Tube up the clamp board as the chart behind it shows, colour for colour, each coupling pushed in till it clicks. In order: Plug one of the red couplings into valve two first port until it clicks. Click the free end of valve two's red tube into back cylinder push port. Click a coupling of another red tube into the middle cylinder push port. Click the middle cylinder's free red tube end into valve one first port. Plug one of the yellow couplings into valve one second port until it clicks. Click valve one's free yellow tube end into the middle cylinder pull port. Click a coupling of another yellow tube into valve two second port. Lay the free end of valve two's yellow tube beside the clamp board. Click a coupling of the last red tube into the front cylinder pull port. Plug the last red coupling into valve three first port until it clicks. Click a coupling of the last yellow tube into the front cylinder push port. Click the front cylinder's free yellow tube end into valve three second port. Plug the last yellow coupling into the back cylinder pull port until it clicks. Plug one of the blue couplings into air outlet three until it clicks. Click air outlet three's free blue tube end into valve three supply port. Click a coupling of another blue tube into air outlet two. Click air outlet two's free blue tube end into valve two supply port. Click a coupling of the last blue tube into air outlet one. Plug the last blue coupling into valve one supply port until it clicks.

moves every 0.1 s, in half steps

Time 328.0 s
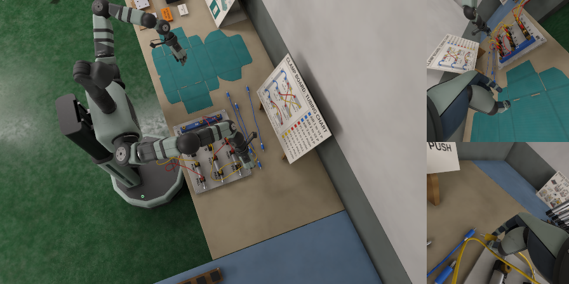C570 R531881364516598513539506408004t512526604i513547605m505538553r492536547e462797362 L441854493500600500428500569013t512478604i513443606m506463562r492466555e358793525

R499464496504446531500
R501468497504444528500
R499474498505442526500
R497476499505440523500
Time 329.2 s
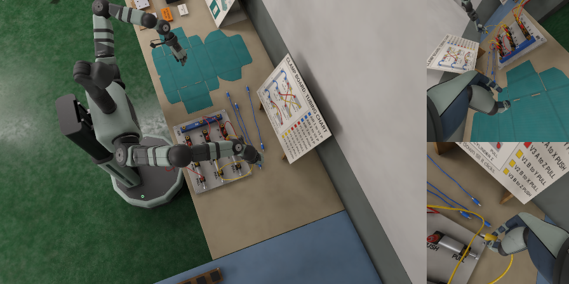C570 R529867364466594500592534518004t512526604i513547605m505538553r492536547e456789346 L441854493500600500428500569013t512478604i513443606m506463562r492466555e358793525

R493484500508438495500
R493484500511438491500
R490482499511438488500
R489482498509440485500
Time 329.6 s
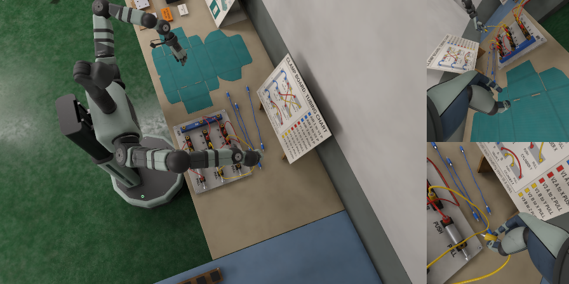C570 R528864364473596493579527556004t512526604i513547605m505538553r492536547e454789341 L442854493500600500428500569013t512478604i513443606m506463562r492466555e358793525

R487484499510442482500
R486484500510442479500
R484486498509444477500
R483486497510444475500
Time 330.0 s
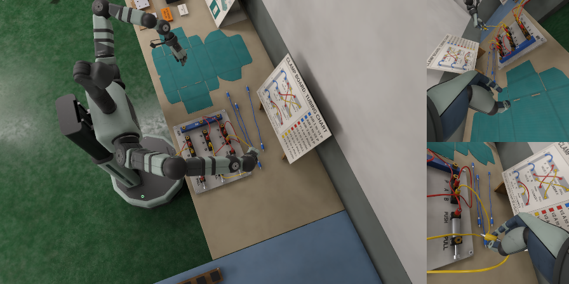C570 R526861363494599491545510588004t512526604i513547605m505538553r492536547e452788335 L441854493500600500428500569013t512478604i513443606m506463562r492466555e358793525

R481492496510444472500
R478496495511446469500
R475502495511448466500
R475506495510450465500e487514461
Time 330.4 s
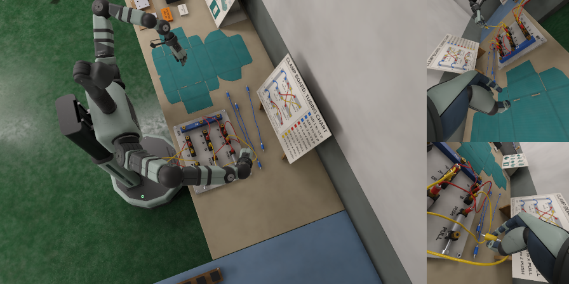C570 R522861363520598502507497600004t512526604i513547605m505538553r492536547e448789327 L441854493500600500428500569013t512478604i513443606m506463562r492466555e358793525

R478512495511452462500
R480518494513452461500
R480524494511454459500
R478532493510456457500
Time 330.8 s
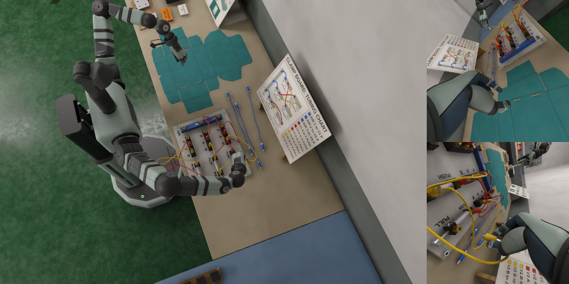C570 R519865362545587521469492595004t512526604i513547605m505538553r492536547e445793319 L442853493500600500428500569013t512478604i513443606m506463562r492466555e358793525

R478540493512458456500
R482546495511464459500
R488546496507478474500
R493538497502492489500
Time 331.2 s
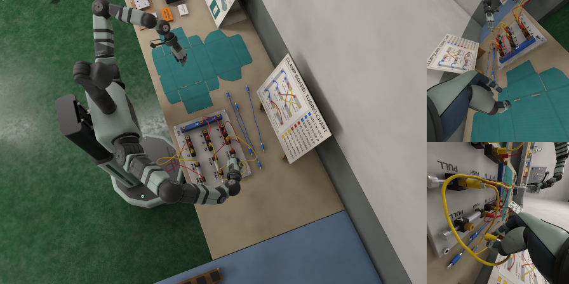C570 R516875362557573538448497585004t512526604i513547605m505538553r492536547e447800315 L442853493500600500428500569013t512478604i513443606m506463562r492466555e358793525

R496520501
hold
hold
hold
hold
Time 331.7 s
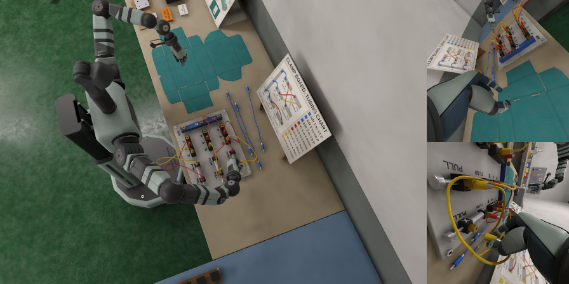C570 R516876362558572538448497585004t512526604i513547605m505538553r492536547e447802315 L441853493500600500428500569013t512478604i513443606m506463562r492466555e358793525

hold
R498498501
R498498504
hold
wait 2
